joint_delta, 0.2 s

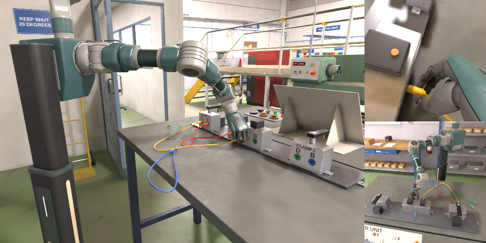R joints 86 90 -114 83 -111 67 -32, 366 -650 54, 40 0 -91, -71 -63 -31, 8, tips 15 34 125, 24 59 125, 7 55 126, -10 40 66, -21 39 59. Torso joints 805. Base. Camera -683 -755 415, 90 34 -26, 35 -94 -2

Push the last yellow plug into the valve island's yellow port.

R500500500500500500500492t504531487i498488495m499487492r500500498l501500498 B500500500
